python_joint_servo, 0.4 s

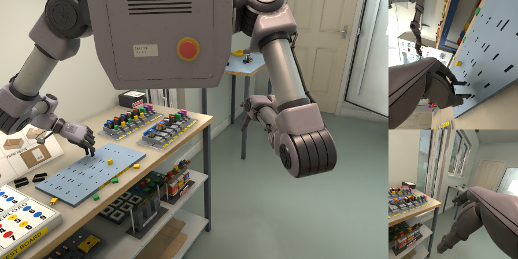R joints -46 11 139 17 -26 17, 316 -239 211, 45 38 -81, 89 -17 42, 96, tips 15 -12 123, 26 105 124, 5 106 125, -16 106 122, -40 102 103. L joints -6 44 82 99 -81 -139, 362 395 65, 46 -31 -83, 40 91 -12, 19, tips 16 -19 126, 22 -66 127, 5 -40 108, -11 -40 66, -27 -38 60. Torso joints 641. Base. Camera -698 -74 655, 90 2 -44, 1 -100 -3
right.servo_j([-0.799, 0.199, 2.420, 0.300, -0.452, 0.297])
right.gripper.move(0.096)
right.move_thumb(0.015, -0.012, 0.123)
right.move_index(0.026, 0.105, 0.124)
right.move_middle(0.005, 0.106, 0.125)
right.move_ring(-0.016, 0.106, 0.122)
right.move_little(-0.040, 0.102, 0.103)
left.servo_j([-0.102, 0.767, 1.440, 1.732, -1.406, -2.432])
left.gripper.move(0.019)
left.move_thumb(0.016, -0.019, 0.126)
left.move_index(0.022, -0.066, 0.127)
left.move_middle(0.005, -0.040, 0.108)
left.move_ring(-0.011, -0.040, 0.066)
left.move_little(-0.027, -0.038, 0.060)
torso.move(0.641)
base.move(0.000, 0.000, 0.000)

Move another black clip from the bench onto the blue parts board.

right.servo_j([-0.799, 0.200, 2.420, 0.300, -0.452, 0.298])
left.servo_j([-0.119, 0.743, 1.469, 1.665, -1.365, -2.411])
left.gripper.move(0.003)
left.move_thumb(0.017, -0.027, 0.125)
left.move_index(0.021, -0.055, 0.124)
left.move_little(-0.027, -0.038, 0.059)
